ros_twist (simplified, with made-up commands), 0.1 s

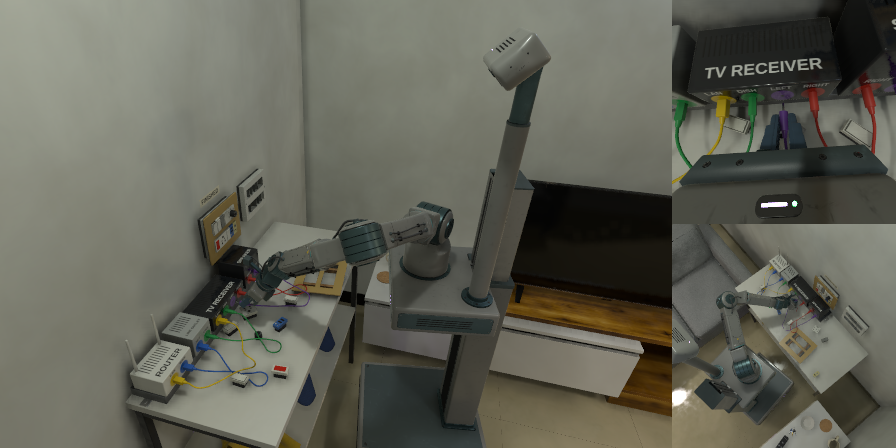R 640 115 59, 62 -11 -78, -17 -98 -1, 11. Camera 262 1116 961, 7 -86 -51, -100 -9 1

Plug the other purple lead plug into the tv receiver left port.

twist: {linear: {x: 0.035, y: -0.007, z: -0.001}, angular: {x: 0.00, y: 0.00, z: 0.00}}
gripper: {position: 0.000}
